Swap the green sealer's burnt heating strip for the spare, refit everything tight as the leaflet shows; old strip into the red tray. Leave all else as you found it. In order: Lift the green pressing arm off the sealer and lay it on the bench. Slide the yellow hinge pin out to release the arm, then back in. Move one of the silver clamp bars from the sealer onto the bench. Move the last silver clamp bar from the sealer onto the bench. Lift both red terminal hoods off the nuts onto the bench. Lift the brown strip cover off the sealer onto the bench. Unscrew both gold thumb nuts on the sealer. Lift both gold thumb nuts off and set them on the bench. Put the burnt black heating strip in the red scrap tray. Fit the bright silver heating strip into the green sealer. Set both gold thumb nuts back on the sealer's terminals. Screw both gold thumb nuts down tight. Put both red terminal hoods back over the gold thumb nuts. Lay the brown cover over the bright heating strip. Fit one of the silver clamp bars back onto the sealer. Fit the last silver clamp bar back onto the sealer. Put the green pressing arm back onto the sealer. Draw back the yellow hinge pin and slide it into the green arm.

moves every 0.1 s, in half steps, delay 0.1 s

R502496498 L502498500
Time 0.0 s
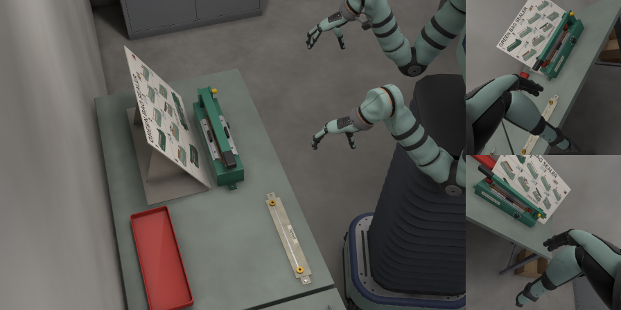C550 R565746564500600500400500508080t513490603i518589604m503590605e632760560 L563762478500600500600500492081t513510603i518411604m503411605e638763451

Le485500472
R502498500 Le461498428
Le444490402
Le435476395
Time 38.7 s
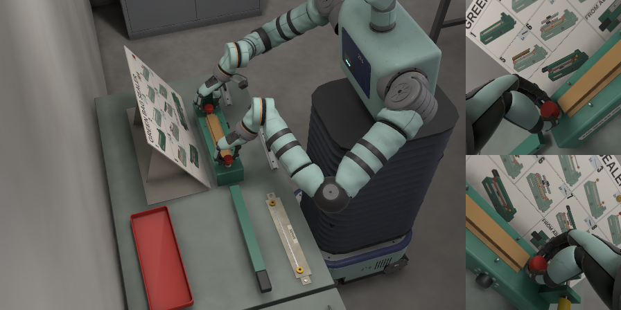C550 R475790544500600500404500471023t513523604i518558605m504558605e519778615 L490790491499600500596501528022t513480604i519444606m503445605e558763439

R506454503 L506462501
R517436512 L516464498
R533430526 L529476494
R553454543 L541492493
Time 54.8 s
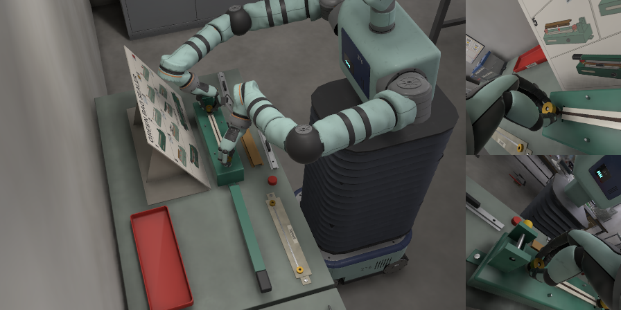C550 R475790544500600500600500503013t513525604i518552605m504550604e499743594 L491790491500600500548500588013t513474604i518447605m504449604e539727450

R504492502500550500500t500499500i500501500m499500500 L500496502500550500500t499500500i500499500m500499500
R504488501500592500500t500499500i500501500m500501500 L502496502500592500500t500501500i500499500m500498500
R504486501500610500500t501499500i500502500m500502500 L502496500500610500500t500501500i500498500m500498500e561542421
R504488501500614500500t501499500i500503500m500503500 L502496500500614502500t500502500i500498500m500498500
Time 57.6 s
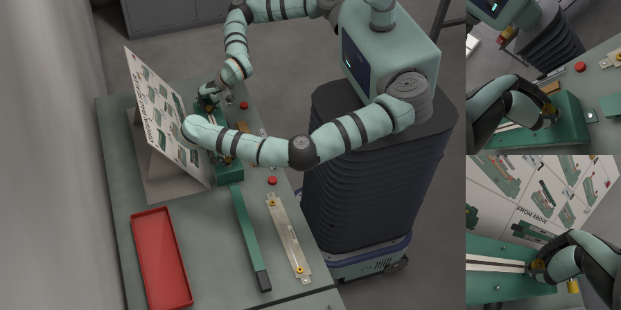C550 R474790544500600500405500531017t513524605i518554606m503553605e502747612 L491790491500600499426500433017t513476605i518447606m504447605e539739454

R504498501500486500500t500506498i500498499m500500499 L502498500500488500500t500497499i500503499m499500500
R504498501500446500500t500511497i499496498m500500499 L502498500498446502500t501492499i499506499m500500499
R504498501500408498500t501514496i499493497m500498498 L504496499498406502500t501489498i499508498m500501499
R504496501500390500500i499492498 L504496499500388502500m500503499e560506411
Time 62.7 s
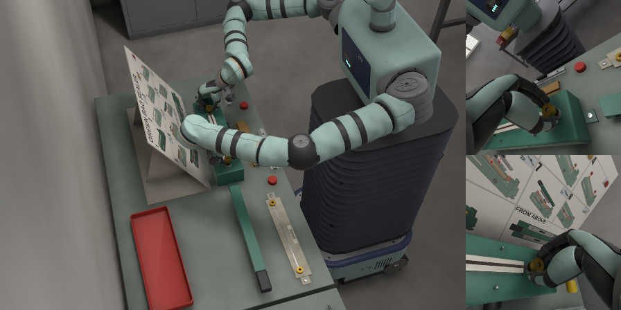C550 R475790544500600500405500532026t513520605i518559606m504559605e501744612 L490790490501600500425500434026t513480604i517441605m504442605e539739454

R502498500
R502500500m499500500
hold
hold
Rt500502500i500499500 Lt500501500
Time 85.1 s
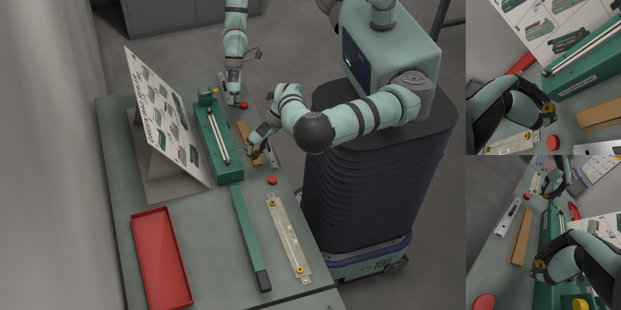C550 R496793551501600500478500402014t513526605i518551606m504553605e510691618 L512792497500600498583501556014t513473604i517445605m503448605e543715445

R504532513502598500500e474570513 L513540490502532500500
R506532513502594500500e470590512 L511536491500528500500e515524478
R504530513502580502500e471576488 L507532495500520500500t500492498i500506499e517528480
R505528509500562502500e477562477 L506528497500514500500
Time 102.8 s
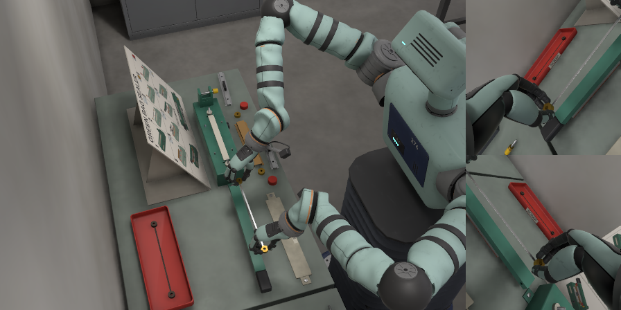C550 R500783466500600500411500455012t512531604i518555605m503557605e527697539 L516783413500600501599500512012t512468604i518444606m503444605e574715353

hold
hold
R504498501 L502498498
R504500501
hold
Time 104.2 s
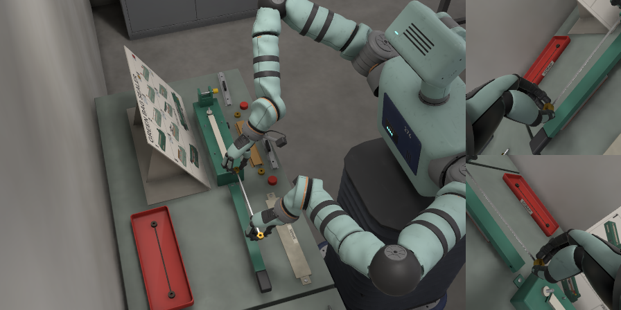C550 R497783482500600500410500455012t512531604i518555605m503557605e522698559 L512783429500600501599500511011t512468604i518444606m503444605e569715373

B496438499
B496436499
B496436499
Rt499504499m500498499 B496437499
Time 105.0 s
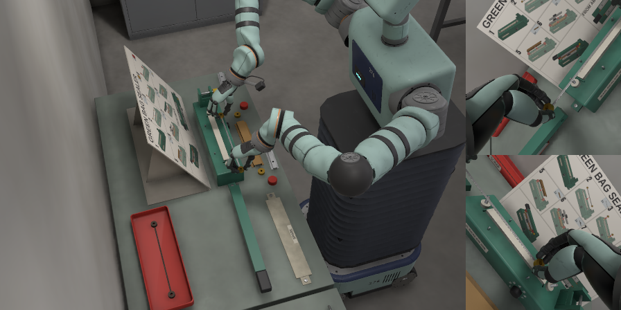C550 R485783533500600499410500456012t512531604i518555605m503556605e512697605 L500783479500600500599500511012t512468604i518444606m503444605e559715419

B498474500
B499485500
hold
hold
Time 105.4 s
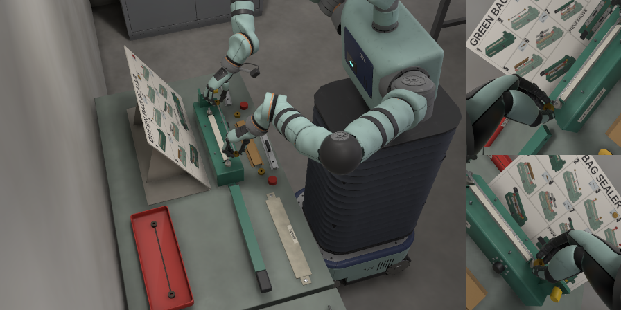C550 R483783545500600499410500456012t512531604i518555605m503556605e509697617 L498783492500600500599500511012t512468604i518444606m503444605e556715431

hold
hold
hold
hold
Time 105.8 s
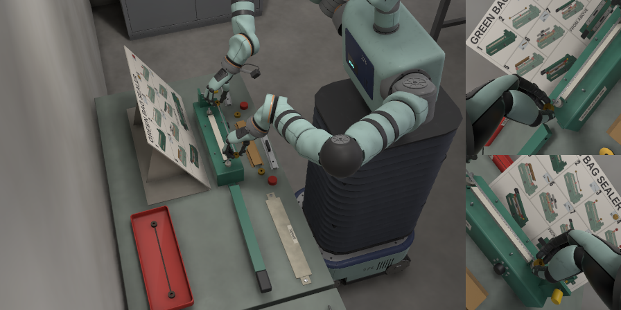C550 R483783544500600500410500456012t512531604i518555605m503556605e509697617 L498783490500600501599500511012t512468604i518444606m503444605e556715431

hold
hold
R488504498 L490506499
R474512499 L476512501
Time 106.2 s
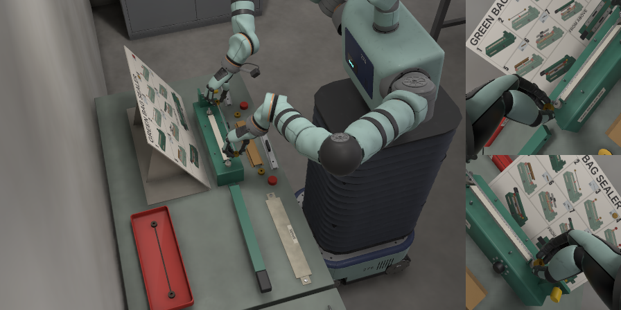C550 R483783544500600500410500456012t512531604i518555605m503556605e509697617 L498783491500600500599500511012t512468604i518444606m503444605e556715431

R470514500500498500500 L474514501500498500500
R476512501 L478512501
R488504502 L488504500
L500498500
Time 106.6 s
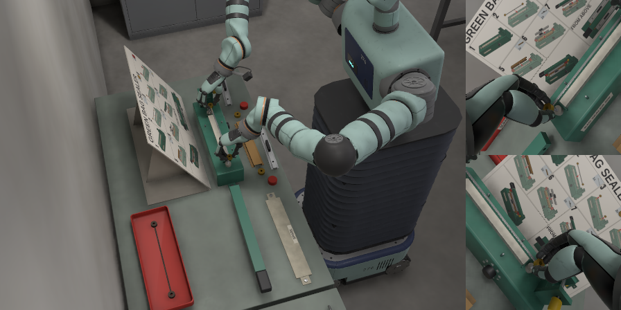C550 R476787544501600500411501455012t512531604i518555605m503556605e508701616 L492787491500600500599500512012t512468604i518444606m503444605e553718433

R504496501
hold
R502500500 L502498500
R502506502 L500504500
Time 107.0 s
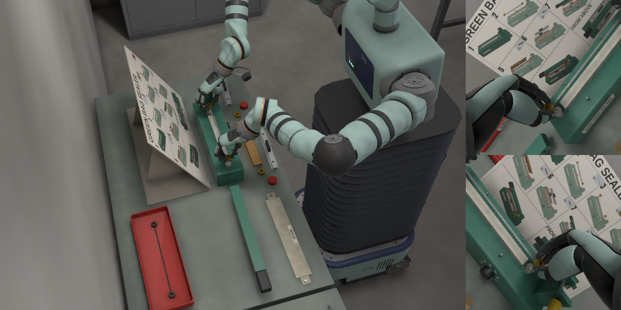C550 R476787544500600500411500455012t512531604i518555605m503556605e508701616 L492786491500600501599500512012t512468604i518444606m503444605e553718433

R502510502 L502510502
R502506502
L502500500
hold
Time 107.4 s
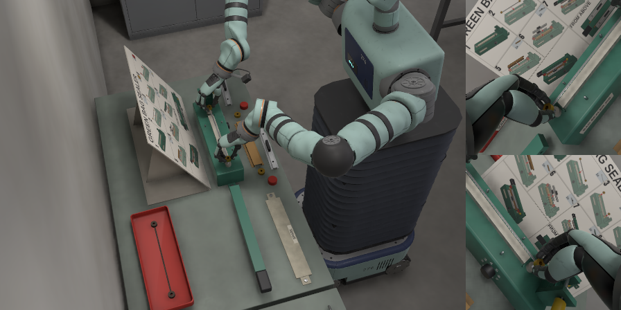C550 R476789544500600500411500455012t512531604i518555605m503556605e507702616 L492788491500600501599500512012t512468604i518444606m503444605e553719433

hold
hold
hold
R502504500 L502504500
R502512500 L502512500
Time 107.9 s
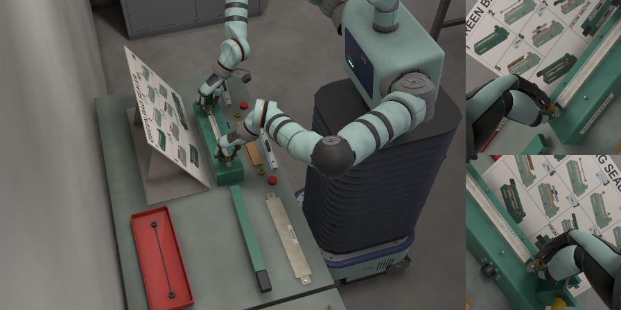C550 R476789544500600500411500455012t512531604i518555605m503556605e507703616 L492789491500600501599500512012t512468604i518444606m503444605e552720433

R502514500 L502514500
R502512500t501504499 L504512501
R502506500 L504506501
hold
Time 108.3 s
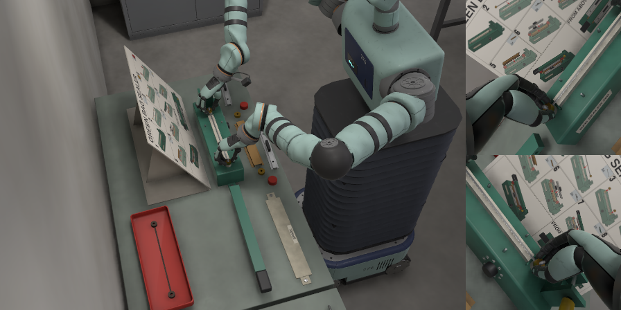C550 R476792544500600500411500455012t512531604i518555605m503556605e506705615 L492792491500600501599500512012t512468604i518444606m503444605e552722434

hold
hold
hold
Rt500502500i500498500m500499500 Lt500496499i500503499
Rt500499500i500499500m500499500 Lt500499500i500500501m500501500
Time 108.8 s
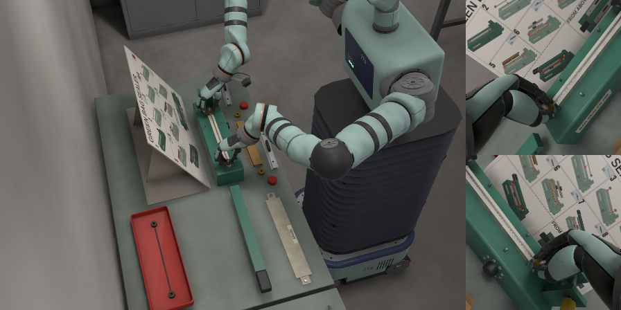C550 R476792544500600500411500455012t512531604i518555605m503556605e506705615 L492792491500600501599500512012t512468604i518444606m503444605e552722434

Ri500501500m500501500 Lt500501500i500499500m500499500
R502494500t500498500i500502500m500502500 L502494500t500502500i500499500m500498500
R504476501t500498500i500503500m500503500 L502482500t500502500i500498499m500497500
R508456503t500497500i500503500m500504500 L506470501t500503500i500497500m500496500
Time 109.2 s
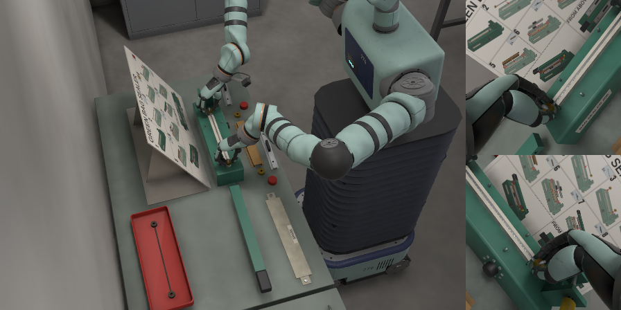C550 R476792544500600500411500455015t512529604i518557605m503558605e507704616 L492792491500600501599500512015t512470605i518442606m503443605e552721433

R525450513500506502500t500492500i500504500m500504500e517464512 L518468502500496500500t500510500i500495500m500494500
R547458524500512500500t501492500i500502500m500502500e518468516 L532472502500492500500i500498500m500497500
R564478534500514500500t501493500i499500500m500499500e516484520 L550488506500490500500t501508500i500500499m501500500
R574500540500516500500e510498519 L561508508500488500500m500502500
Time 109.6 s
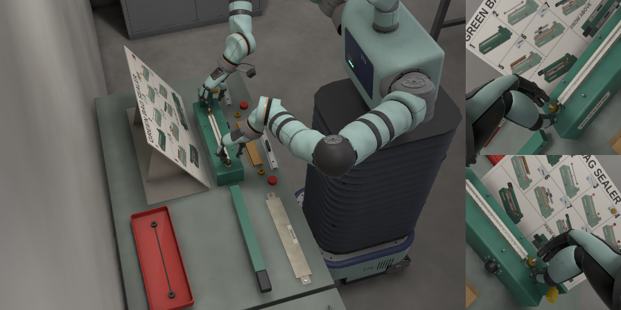C550 R483783548500600500408500460026t512522604i518560605m503561605e511697621 L497786492500600501599500515028t512478605i518439606m503438605e554717432

R568522537500516500500i500499500 L565524508500486500500i500501500m500502500
R557540530502514498500 L565536508498486500500
R536560517502510498500 L558544507498488498500
R515570506 L546544506500492498500
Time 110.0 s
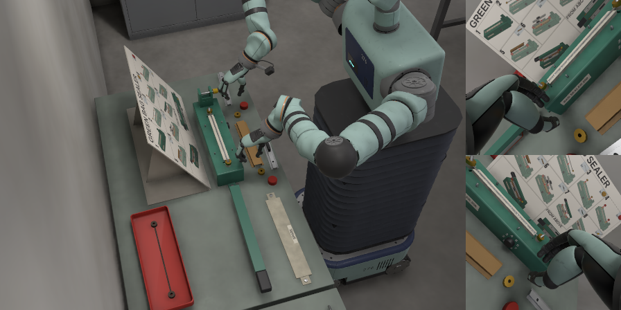C550 R496789555500600500404500471027t513520604i518559605m503560605e509703621 L511792493499600500597501525028t513481605i518440606m503440605e553722433

R504560502 L528540504500494500500e491526509
R502540500 L512534502
R504520501 L506518501
L504504501
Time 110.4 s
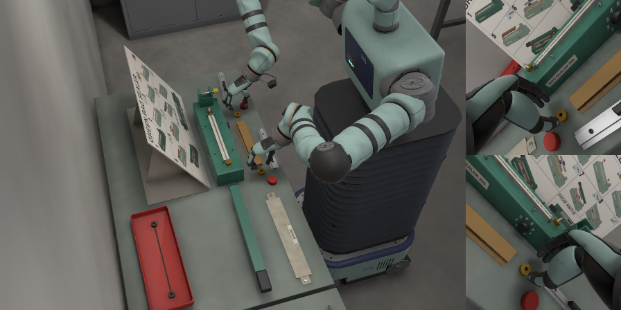C550 R497801556500600500404500472027t513520604i518559605m503560605e506711619 L515801494500600500596500529028t513481605i518440606m503440605e552726434

L502498500
hold
hold
hold
R500496500
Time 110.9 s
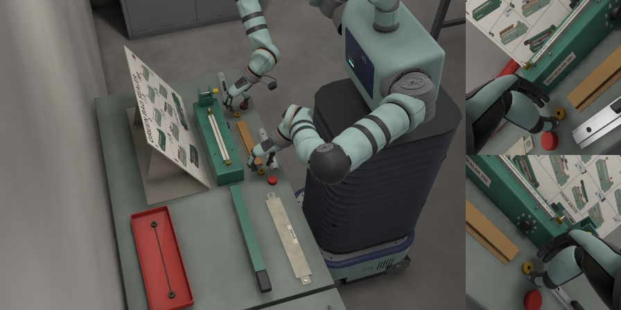C550 R497802556500600500404500472027t513520604i518559605m503560605e506711619 L515802494500600500596500529028t513481605i518440606m503440605e552727434

L500496500
hold
R502496500
hold
hold
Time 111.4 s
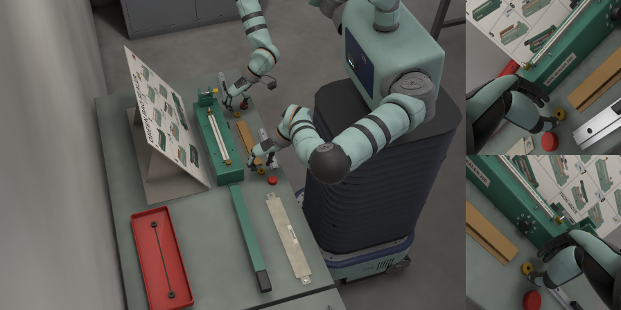C550 R497801556500600500404500472027t513520604i518559605m503560605e506711619 L515801494500600500596500529028t513481605i518440606m503440605e552726434

R502504498e497504494 L504500502500484500500
R502514498e493508489 L504504502500468500500
R502516498 L502506502500460500500
R502516498 L500508502500456500500
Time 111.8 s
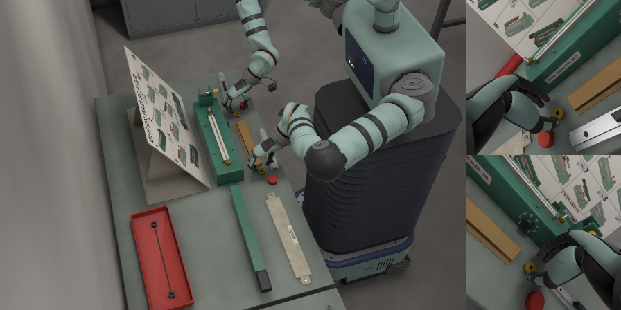C550 R497804556500600500404500472027t513520604i518559605m503560605e505712618 L515803494500600500590500544028t513481605i518440606m503440605e549727437

R502514498 L502508502498462500500
R502512500 L504514502498470500500
R504512501 L504522501500484500500
R504510501 L502526500
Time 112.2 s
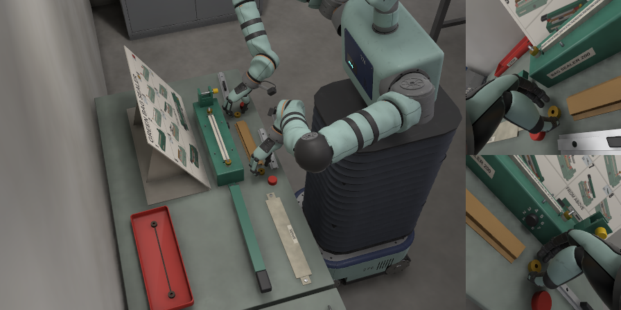C550 R497807555500600500404500472027t513520604i518559605m503560605e504715617 L515806495500600500576500565028t513481605i518440606m503440605e544729444

R502504498 L502516498
L502502500500500500500
R502498500
hold
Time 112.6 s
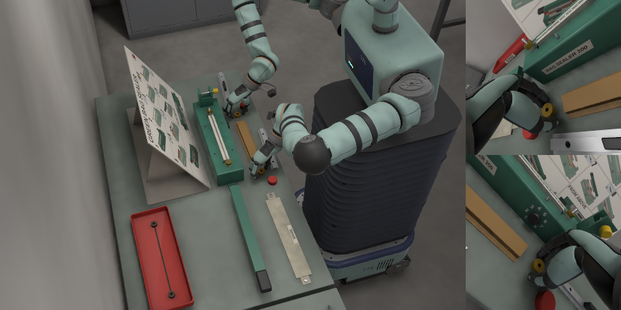C550 R497809555500600500404500472027t513520604i518559605m503560605e504716616 L515809495500600500575500566028t513481605i518440606m503440605e544732445

Rt500502500i500497500m500498500 Lt500497500i500504500m500502500
Rt500504500i500495500m500495500 Lt500495500i500506500m500504500
Ri500495500 Lt500495500i500506500m500504500
Rt500504500i500495500m500495500 Lt500495500i500506500m500504500
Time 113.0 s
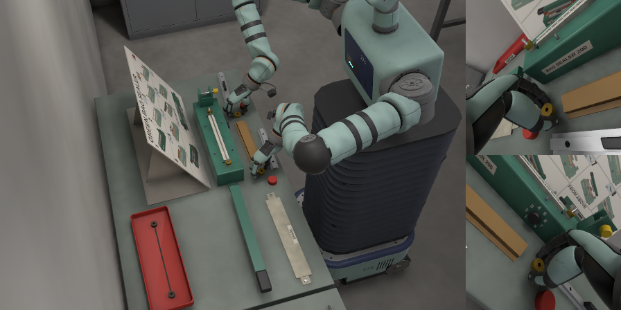C550 R497809555500600500404500472022t513522604i518556605m503557605e504716616 L515809495500600500575500566022t513478605i518444606m503443605e543732445

Rt500503500i500495500m500495500 Lt500496500i500506500m500504500
Rt500503500i500494500m500495500 Lt500501500i500503500m500504501
Rt500499500i499500500m500495500 Li500501499m500504500
Rt500503499i499498499m500500499 Lm500505500
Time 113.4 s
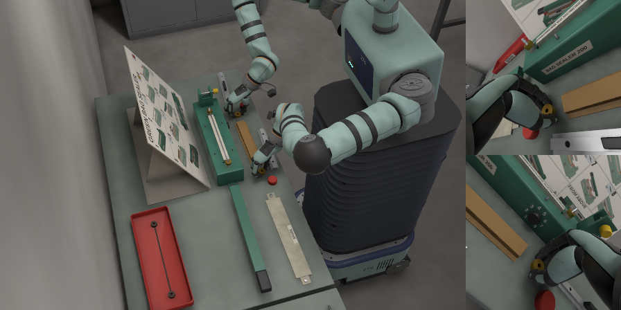C550 R497809555500600500404500472016t513523605i518552606m503552605e504716616 L515809495500600500575500566017t513477605i518448606m503447606e543731445

Rt501508498i499496498m500500499 Lt500496499i500504499m500501499
Rt501510497i500494498 Lt500491498i499506499m500501499
Rt500509498m500498499
hold
